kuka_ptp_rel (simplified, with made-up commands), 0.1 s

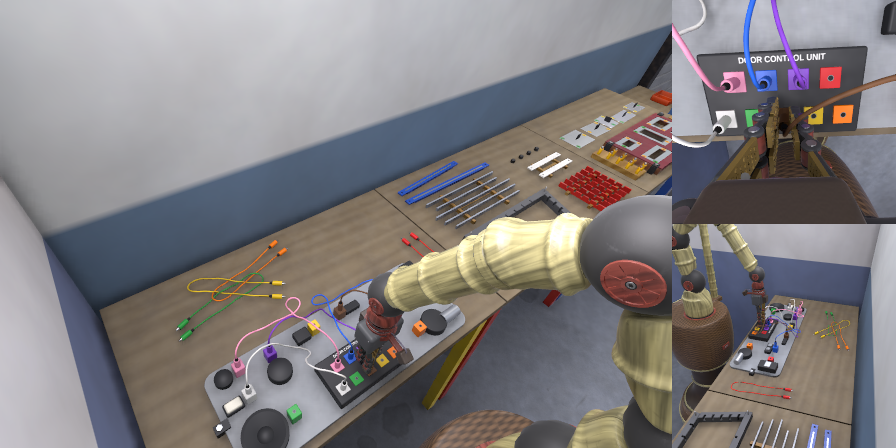R joints -21 -10 38 121 -1 29 8, 372 131 896, 3 1 -100, 23 -97 0, 12. Torso joints 176. Base. Camera 31 411 1755, 64 -31 -70, -38 -92 6

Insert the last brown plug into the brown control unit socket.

PTP_REL {A1 0.01, A2 0.11, A3 0.15, A4 0.01, A5 -0.01, A6 -0.26, A7 0.00}
GRIP(3.8)
